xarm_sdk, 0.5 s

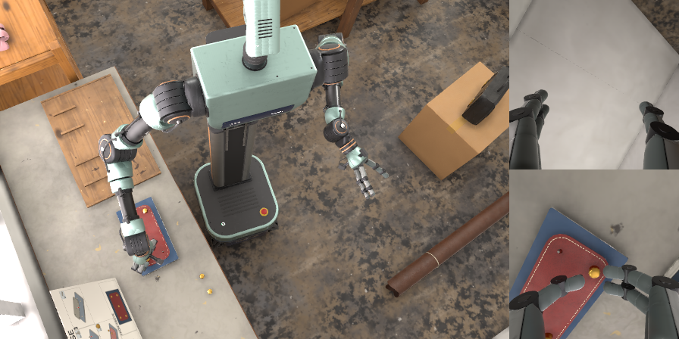R 346 -473 911, 3 -3 -100, 71 -70 4, 23, tips 0 -21 130, 12 19 131, -12 19 131. L 386 370 1171, 90 36 -23, -43 78 -45, 126, tips 0 75 145, 12 -74 147, -12 -74 147. Base. Camera 694 -281 2539, -33 17 -93, 31 95 7
right.set_servo_cartesian([345.7, -473.5, 910.9, 177.5, 0.1, 45.3])
right.set_gripper_position(154)
right.move_thumb(0.0, -20.6, 130.0)
right.move_index(11.5, 19.4, 131.3)
right.move_middle(-11.5, 19.3, 130.9)
left.set_servo_cartesian([385.8, 370.0, 1171.1, -117.0, 59.7, -91.8])
left.set_gripper_position(850)
left.move_thumb(0.0, 75.1, 145.4)
left.move_index(11.5, -74.1, 146.5)
left.move_middle(-11.5, -74.1, 146.5)
base.move(0.0, 0.0, 0.0)

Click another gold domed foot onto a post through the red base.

right.set_servo_cartesian([408.9, -398.0, 947.2, 165.1, -5.3, 45.8])
right.move_thumb(0.0, -20.5, 130.0)
right.move_index(11.5, 19.0, 131.2)
right.move_middle(-11.5, 18.8, 130.8)
left.set_servo_cartesian([385.3, 370.3, 1171.1, -117.0, 59.7, -91.7])
base.move(-0.1, 0.0, 0.0)
